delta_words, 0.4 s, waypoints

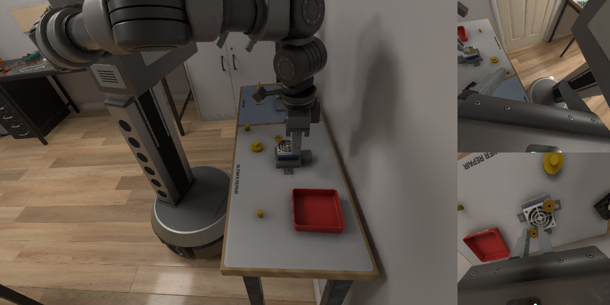R 104 395 441, 0 100 0, 20 0 98, 18. L -21 243 767, -53 61 -59, -74 2 68, 110. Base. Camera 461, -10 66 74, 99 15 0

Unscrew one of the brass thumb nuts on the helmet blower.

R up 2 ccw 53 close 18 L right 0 B500500500
